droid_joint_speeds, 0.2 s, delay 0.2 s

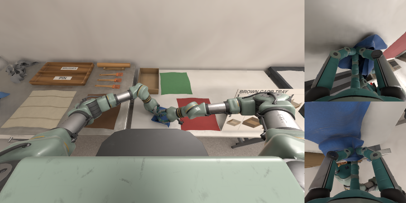R joints 63 44 -112 114 42 -23 -21, 386 -50 858, 18 69 -70, -60 64 48, 4, tips 0 -13 148, 10 4 147, -6 1 148. L joints 50 17 -77 81 -127 79 -10, 434 -34 814, -17 -43 -89, 75 -64 17, 2, tips 0 10 147, 5 -3 144, -9 -5 147. Torso joints 473. Base. Head 0 57. Camera 95 -1 1495, 54 0 -84, 0 -100 0

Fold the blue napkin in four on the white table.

[0.00, 0.00, 0.00, 0.00, 0.00, 0.01, 0.00, 0.97, 0.000, 0.000, 0.000, 0.000, 0.000, 0.000, 0.000, 0.000, 0.000, -0.02, -0.01, -0.01, -0.02, -0.01, -0.02, 0.00, 0.93, 0.000, 0.000, 0.000, 0.017, -0.004, 0.007, 0.000, 0.000, 0.000, 0.000, 0.000, 0.000, 0.00, 0.00, 0.00]
